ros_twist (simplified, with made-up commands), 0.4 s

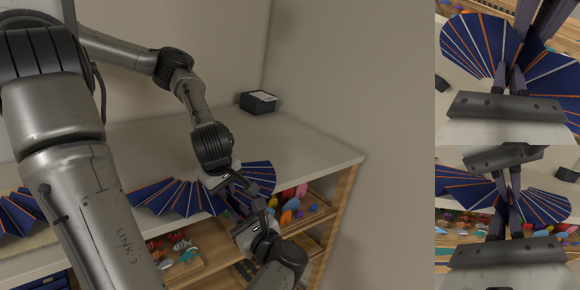R 392 -211 845, 5 100 0, 93 -4 38, 12. L 395 -151 870, 39 16 -91, -92 -1 -39, 12. Base. Camera 19 -650 1315, 50 73 -46, 84 -54 7

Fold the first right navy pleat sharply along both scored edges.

right_twist: {linear: {x: -0.014, y: 0.002, z: 0.000}, angular: {x: -0.02, y: 0.00, z: -0.06}}
right_gripper: {position: 0.007}
left_twist: {linear: {x: -0.012, y: 0.001, z: 0.000}, angular: {x: 0.00, y: 0.02, z: -0.08}}
left_gripper: {position: 0.006}
cmd_vel: {linear: {x: 0.000, y: 0.000}, angular: {z: 0.000}}
